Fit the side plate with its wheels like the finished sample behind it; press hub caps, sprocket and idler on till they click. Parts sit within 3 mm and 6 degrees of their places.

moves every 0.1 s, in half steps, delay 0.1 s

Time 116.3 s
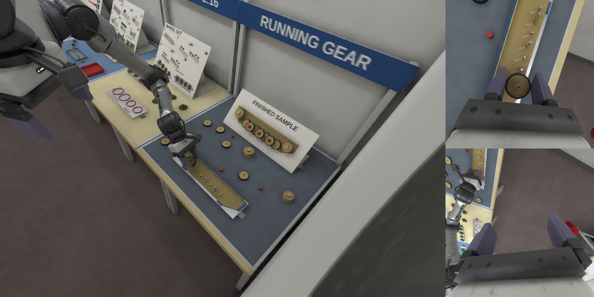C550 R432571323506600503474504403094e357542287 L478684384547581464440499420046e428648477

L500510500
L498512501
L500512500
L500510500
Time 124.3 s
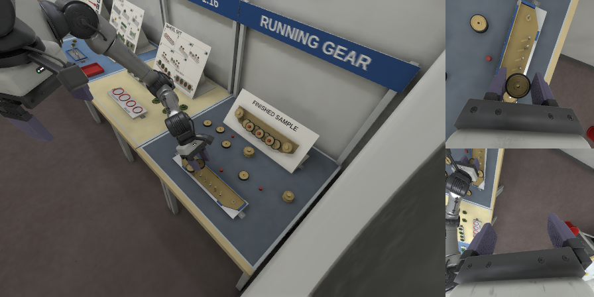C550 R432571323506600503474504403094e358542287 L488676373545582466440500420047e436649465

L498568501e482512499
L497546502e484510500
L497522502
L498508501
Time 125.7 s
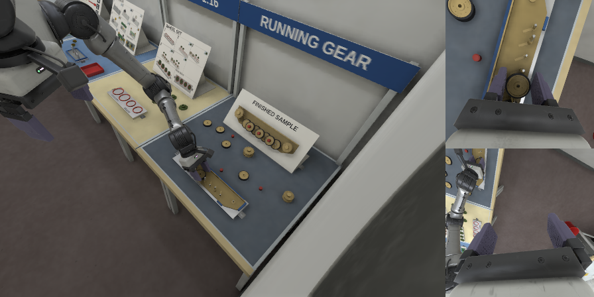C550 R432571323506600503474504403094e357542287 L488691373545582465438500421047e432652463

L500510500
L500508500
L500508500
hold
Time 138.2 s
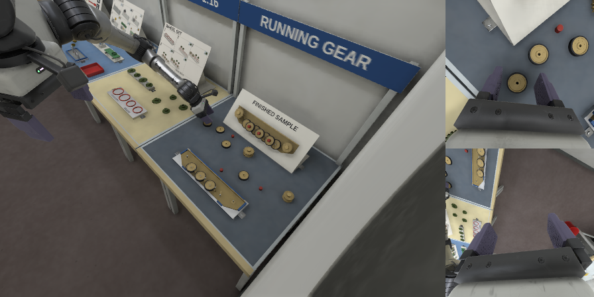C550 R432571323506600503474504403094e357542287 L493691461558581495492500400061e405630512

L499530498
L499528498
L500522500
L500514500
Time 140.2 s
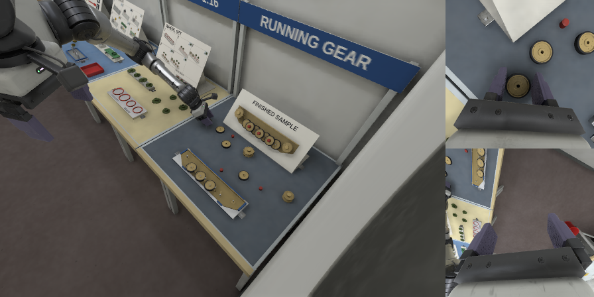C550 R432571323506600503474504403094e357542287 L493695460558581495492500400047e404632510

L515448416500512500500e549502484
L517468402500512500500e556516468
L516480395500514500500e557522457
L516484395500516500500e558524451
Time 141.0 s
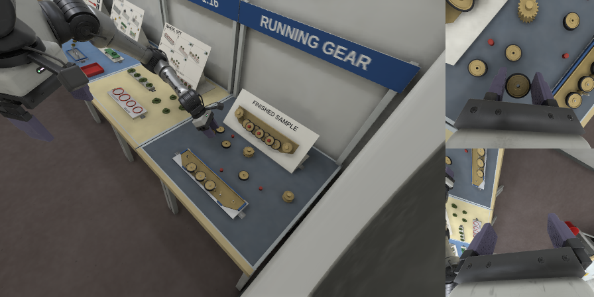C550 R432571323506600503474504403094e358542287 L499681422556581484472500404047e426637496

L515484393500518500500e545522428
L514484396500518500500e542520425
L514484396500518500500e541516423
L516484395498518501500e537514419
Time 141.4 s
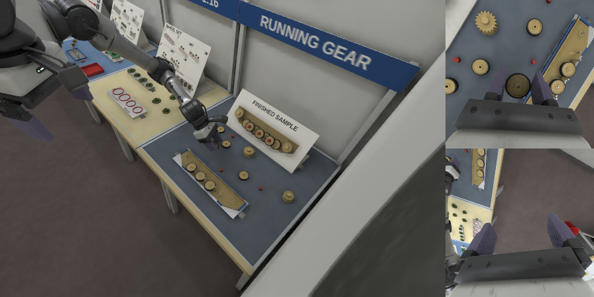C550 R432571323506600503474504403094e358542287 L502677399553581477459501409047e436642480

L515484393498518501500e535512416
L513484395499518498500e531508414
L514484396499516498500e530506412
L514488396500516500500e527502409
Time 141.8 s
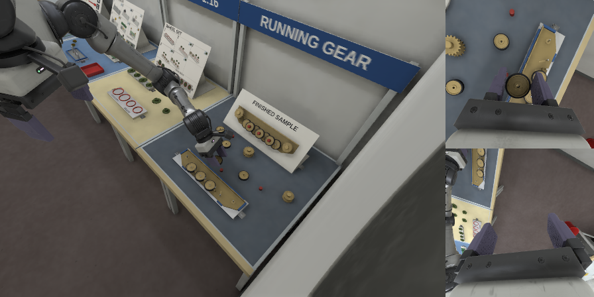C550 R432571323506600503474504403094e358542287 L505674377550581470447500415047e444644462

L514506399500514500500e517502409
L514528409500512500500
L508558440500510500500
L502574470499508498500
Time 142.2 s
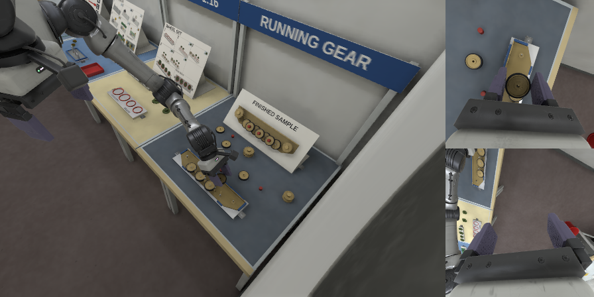C550 R432571323506600503474504403094e358542287 L509675355546582465439500421047e448644443

L499570493
L498550501
L500524503
hold
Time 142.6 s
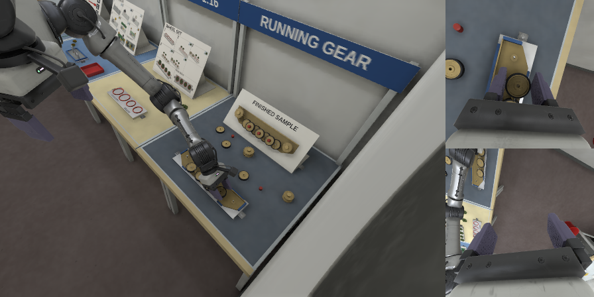C550 R432571323506600503474504403094e357542287 L509689351545581463436500423047e446646438

hold
hold
L500502500
L500504500
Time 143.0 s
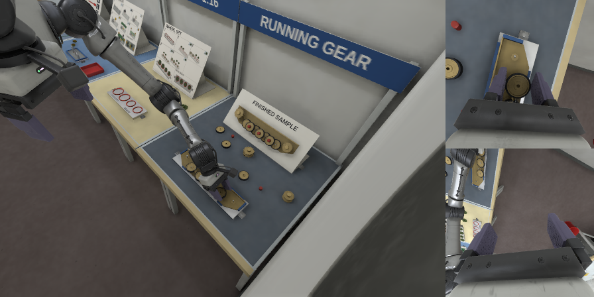C550 R432571323506600503474504403094e357542287 L509689351545581463436500423047e446646438

L500506500
L500508500
L500510500
L500510500
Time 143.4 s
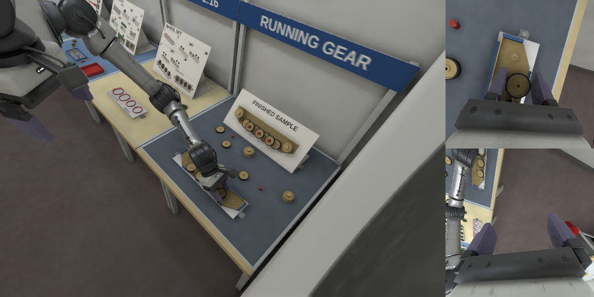C550 R432571323506600503474504403094e357542287 L509691351545581463436500423047e446646438

L500508500
L500508500
L500510500e493506495
L500510500e492506493
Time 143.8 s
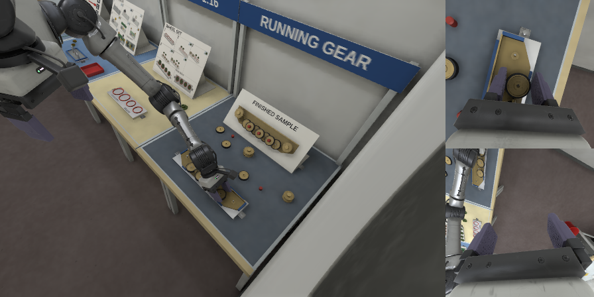C550 R432571323506600503474504403094e357542287 L509693351545581463436500423047e445647438

L500510500
L500506500
hold
hold
L500502500500500500511
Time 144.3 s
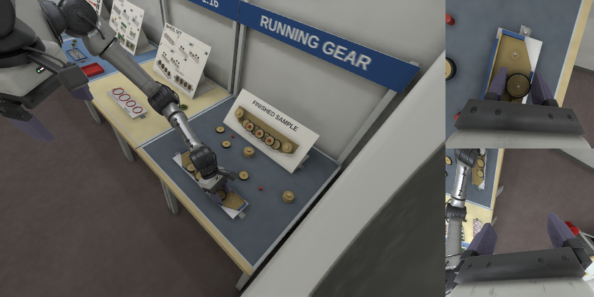C550 R432571323506600503474504403094e357542287 L509694351545581463436500423047e444647437

hold
hold
hold
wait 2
L500498500
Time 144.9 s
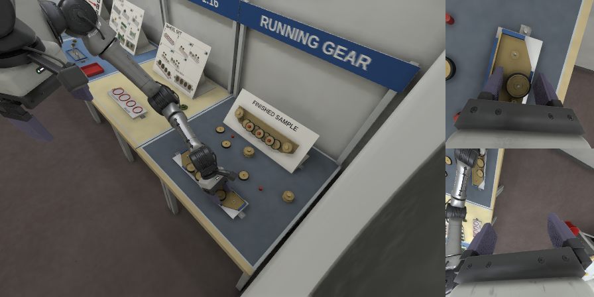C550 R432571323506600503474504403094e357542287 L509695351545581463436500423058e444647437

hold
hold
hold
L500480500
L501458507500498500500
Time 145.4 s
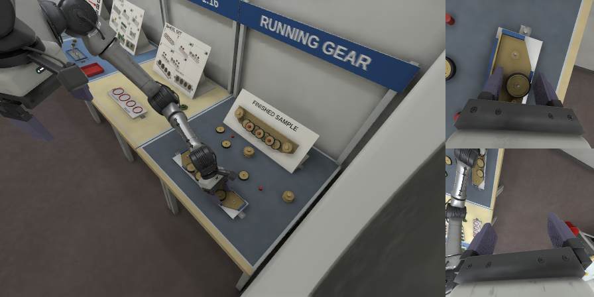C550 R432571323506600503474504403094e357542287 L509694351545581463436500423058e444647437

L503446539499492498500
L500452574499488498500
L499474601499484498500e489500588
L499496611499482498500e478500592
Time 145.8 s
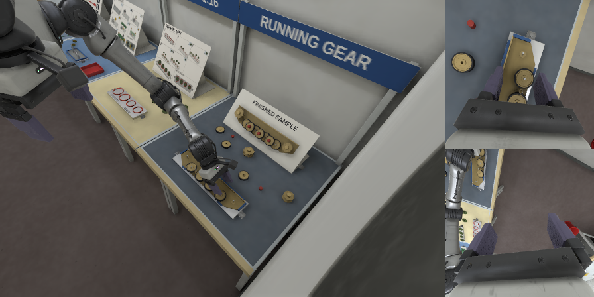C550 R432571323506600503474504403094e357542287 L509685359548580464440500420058e445646446

L499508614499482498500e474498592
L500508615500482497500e473494591
L500508615500480497500e472490587
L499508614499478498503e468486582
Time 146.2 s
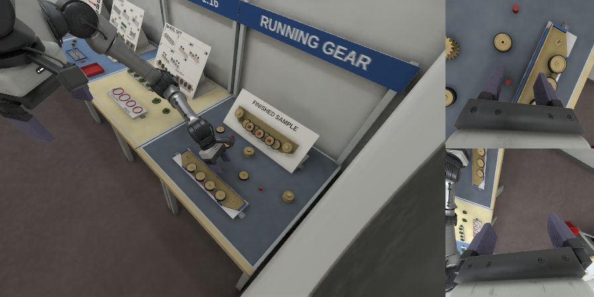C550 R432571323506600503474505403094e357542287 L509685383553579471451500413058e440646466

L499508614499478498500e466482579
L500508615500478497504e463480576
L500508615500478497500e462480571
L499508614498480497500e461478567
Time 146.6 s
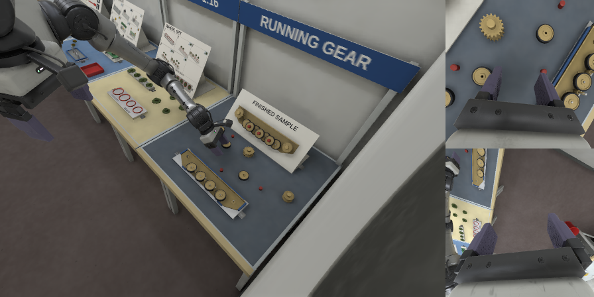C550 R432571323506600503474505403094e357542287 L508686408559578479466500406062e433642483

L499508614498482497500e460476565
L500508612500482497500e462474558
L502510608502484499500e463474550
L502512598499486498500
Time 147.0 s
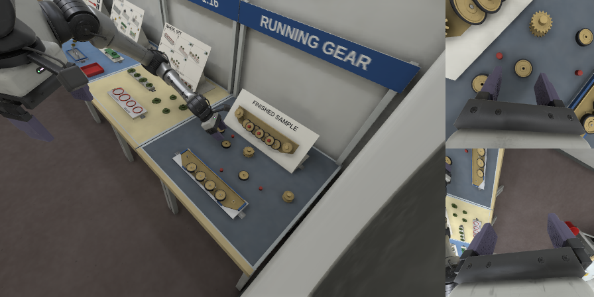C550 R432571323506600503474505403094e357542287 L508688433563577487480500402062e424637497

L503514574
L506514546502496499500
L508508519
hold
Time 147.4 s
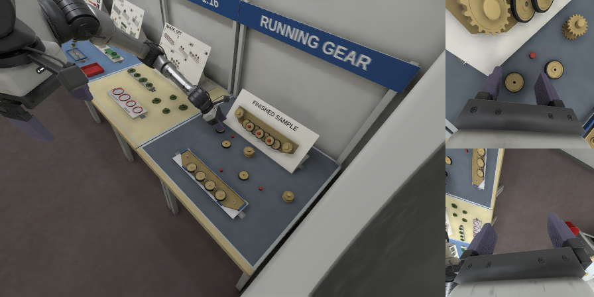C550 R432571323506600503474505403094e357542287 L509690449564576491486500401062e420632504

hold
hold
L499512498
L499524498
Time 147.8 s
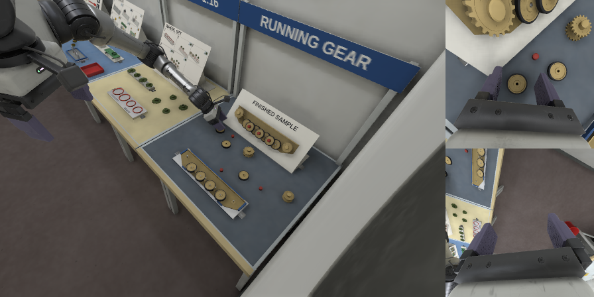C550 R432571323506600503474504403094e357542287 L509691450564576491486500401062e420632504

L499530498
L500528500
L500522500
L500514500
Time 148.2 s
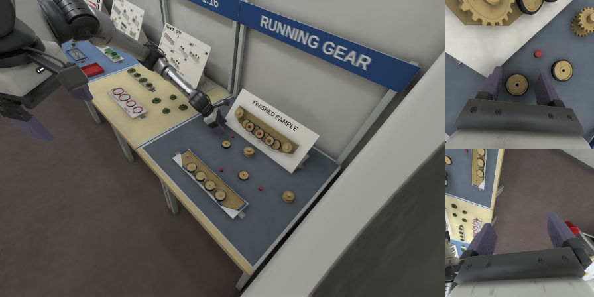C550 R432571323506600503474504403094e357542287 L509696449564576491486500401062e419635502

L500506500
hold
hold
L500500500500500500473
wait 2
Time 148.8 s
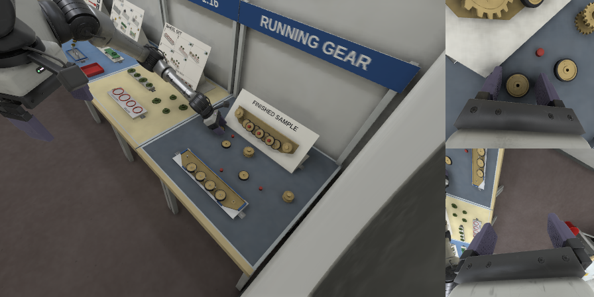C550 R432571323506600503474504403094e357542287 L509698449564576491486500401062e419636501

hold
hold
hold
hold
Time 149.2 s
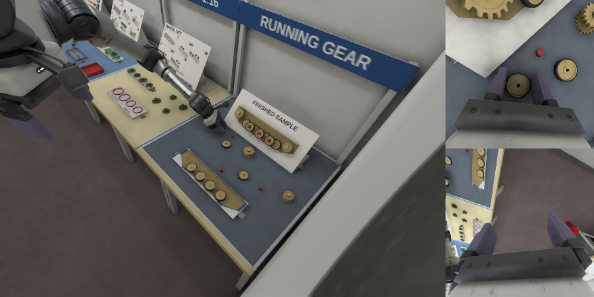C550 R432571323506600503474504403094e357542287 L509698449564576491486500401047e419636501

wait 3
L491488489e493504501
L479474471500502500500e491504502
L468470441500510500500e495506497
L462470418500516500500e503510488
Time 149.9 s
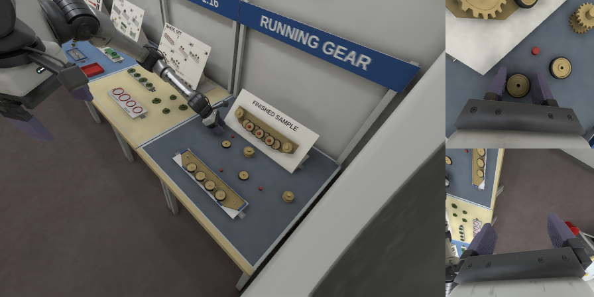C550 R432571323506600503474504403094e357542287 L507696447564576491486500401047e418636501

L462474402498520501500e511514478
L463480396498524501500e517516473
L465482395500526500500e522516470
L465482395500526500500e525516467
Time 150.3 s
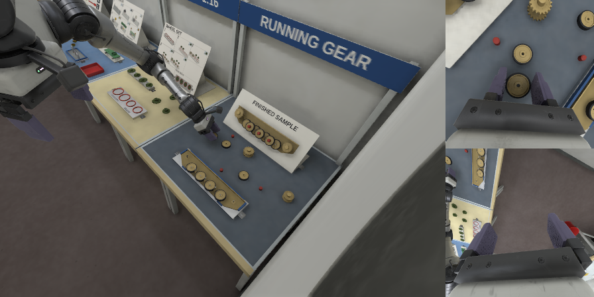C550 R432571323506600503474504403094e358542287 L499690427562576482472500404047e420639497

L465482395500526500500e527516463
L463482396498528501500e526518459
L463482396498526501500e525520452
L463484396500524500500e523522446
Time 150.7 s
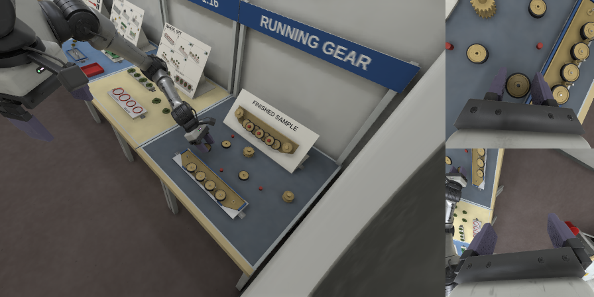C550 R432571323506600503474504403094e358542287 L492686404557576470454500411047e425643489

L466486399500522500500e519524441
L469490410498518501500e512524442
L477502436498510501500
L487510464500504500500
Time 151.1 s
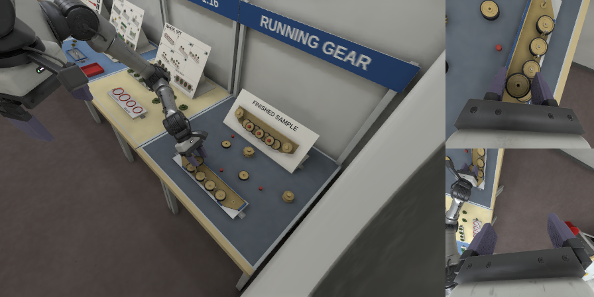C550 R432571323506600503474504403094e358542287 L484683383552576461440500420047e429648477

L494510487
hold
hold
hold
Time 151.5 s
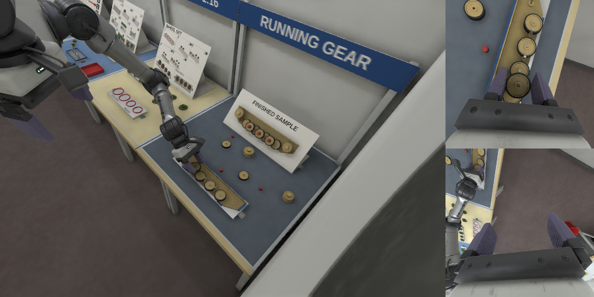C550 R432571323506600503474504403094e358542287 L483685378551576461439500421047e429650473

L500504500
L501506502
L500508500
L500510500
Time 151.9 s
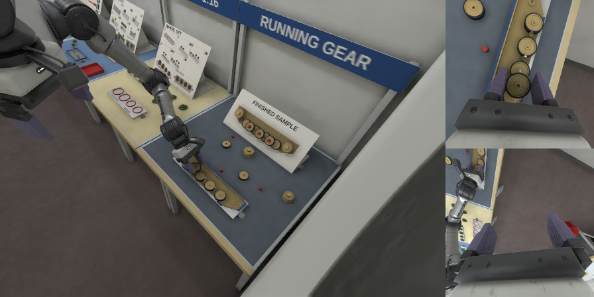C550 R432571323506600503474504403094e357542287 L483686378551576461439500421047e429650473

L500510500
L500510500
L500512500
L499512498
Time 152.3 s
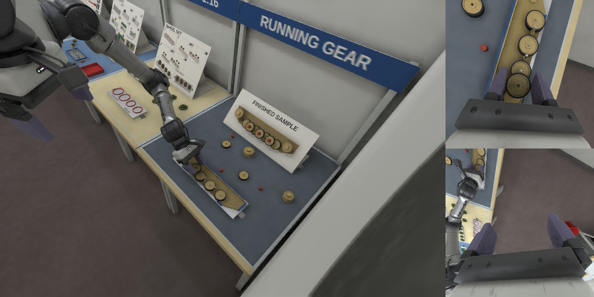C550 R432571323506600503474505403094e357542287 L483688379551576461439500421047e428650472

L500510500
L500508500
L500510500
L500510500
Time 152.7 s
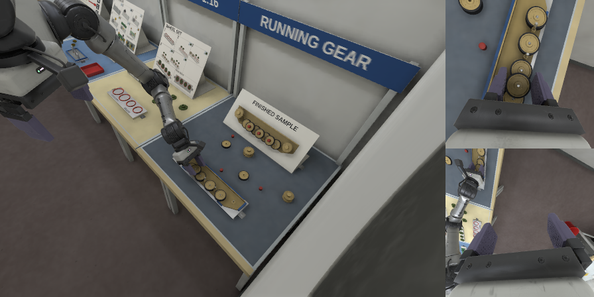C550 R432571323506600503474504403094e357542287 L483690379551576461439500421047e428651472

hold
hold
L500500500500500500511
hold
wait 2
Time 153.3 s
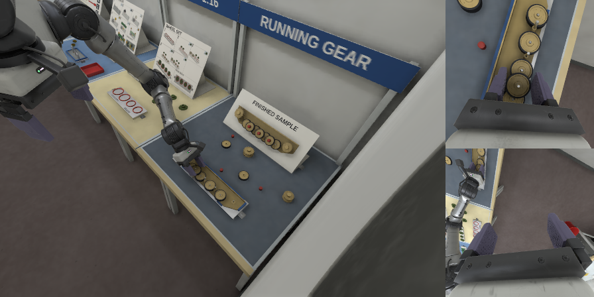C550 R432571323506600503474504403094e357542287 L483691379551576461439500421047e428651472

hold
hold
hold
hold
L500482500
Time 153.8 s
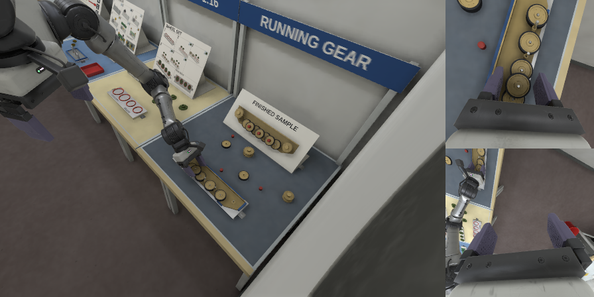C550 R432571323506600503474504403094e357542287 L483691379551576461439500421058e428651472

L505466506500498500500
L526460533500492500500e509486521
L545470559500486500500e508480535
L558488579500482500500e505476542
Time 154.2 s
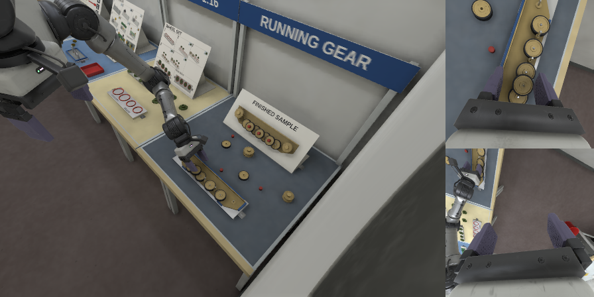C550 R432571323506600503474504403094e357542287 L486684383553576463442500418058e429649474

L562504584500478500503
L563512585500476500500
L563514585499476498504e499482531
L564514587499478498500e497484525
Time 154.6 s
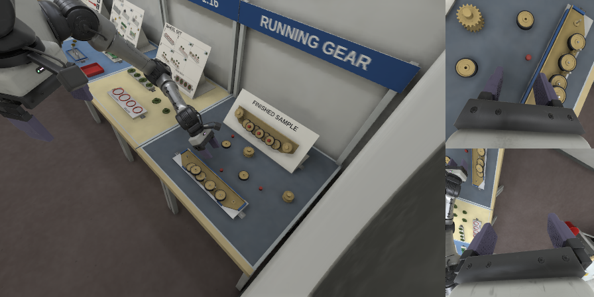C550 R432571323506600503474505403094e357542287 L499685401558576471456500410058e430644483

L563514585502478499500e500484523
L558514579502480499500e505484519
L552514571500484500500e504488515
L536516551
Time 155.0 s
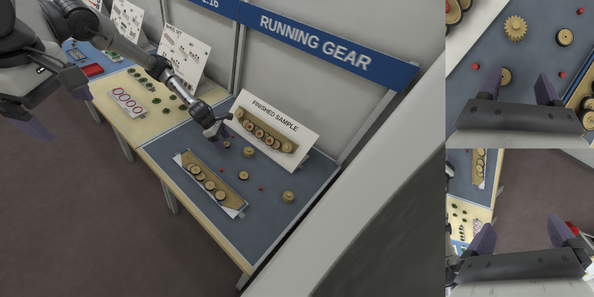C550 R432571323506600503474505403094e357542287 L513688418562576480470500405062e430640488

L521516529500496500500
L509510511
hold
L500500500
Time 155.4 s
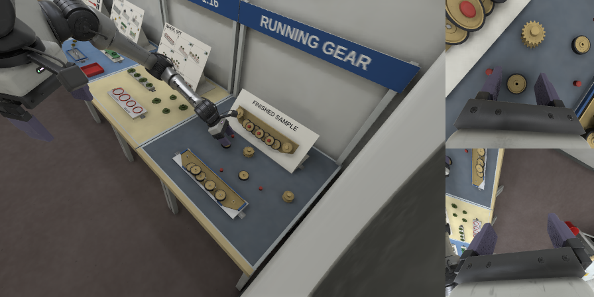C550 R432571323506600503474504403094e357542287 L517691424562576482473499404062e431639489

hold
L500504500
L500512500
L499522498
L499528498
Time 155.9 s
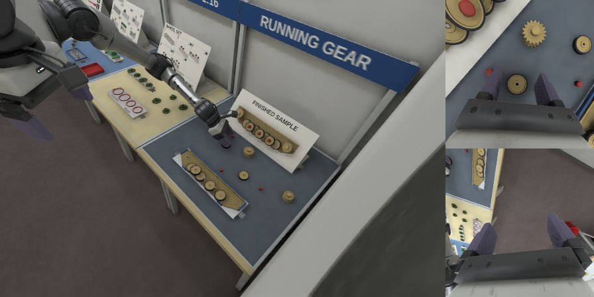C550 R432571323506600503474504403094e357542287 L517692424562576482473500404062e431639489

L500530500
L501522502
L500514500
hold
